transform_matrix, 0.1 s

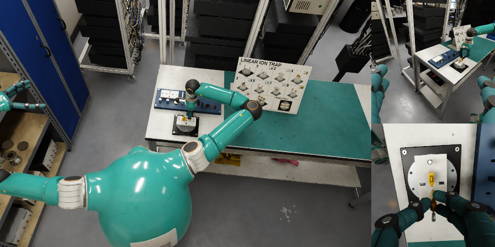R 371 -348 114, 0 0 -100, 92 -40 0, 2, tips 0 -11 145, 12 8 146, -12 10 147. L 419 318 450, 35 -87 -34, -92 -38 2, 126, tips 0 75 145, 12 -74 147, -12 -74 147. Base. Camera -393 -2 1272, 51 -22 -83, -32 -95 5
right matrix: 0.402 0.915 0.000 0.371 0.915 -0.402 -0.005 -0.348 -0.004 0.002 -1.000 0.114; gripper: 0.002; thumb: 0.000 -0.011 0.145; index: 0.012 0.008 0.146; middle: -0.012 0.010 0.147
left matrix: 0.148 -0.924 0.353 0.419 -0.307 -0.382 -0.872 0.318 0.940 0.021 -0.340 0.450; gripper: 0.126; thumb: 0.000 0.075 0.145; index: 0.012 -0.074 0.147; middle: -0.012 -0.074 0.147
base: 0.000 0.000 0.000

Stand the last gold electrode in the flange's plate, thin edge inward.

right matrix: 0.394 0.919 0.002 0.370 0.919 -0.394 -0.006 -0.347 -0.005 0.004 -1.000 0.110; gripper: 0.000; thumb: 0.000 -0.002 0.141; index: 0.012 0.000 0.143; middle: -0.012 0.001 0.143
